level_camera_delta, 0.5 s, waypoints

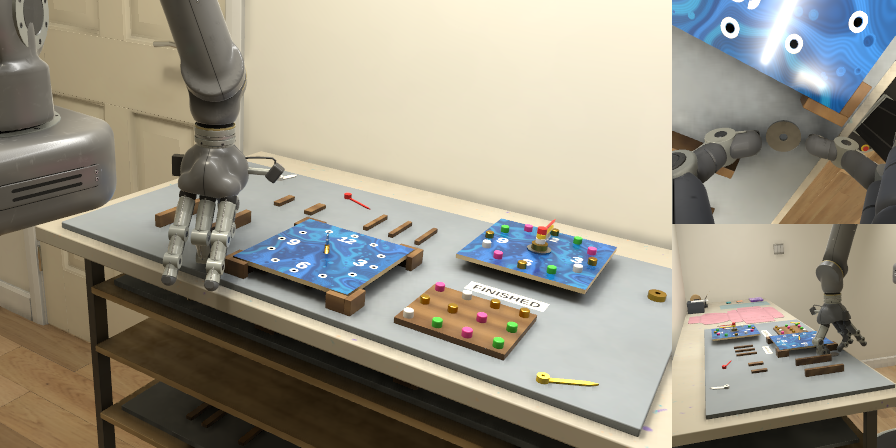R -160 467 1044, 0 100 0, -14 0 -99, 43, tips 0 -34 158, 30 122 159, 0 32 160, -30 125 157. Base. Camera 487, 2 36 93, 100 -6 0

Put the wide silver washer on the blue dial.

R500506500500500500491t500509500i500503498m500493501r500501500
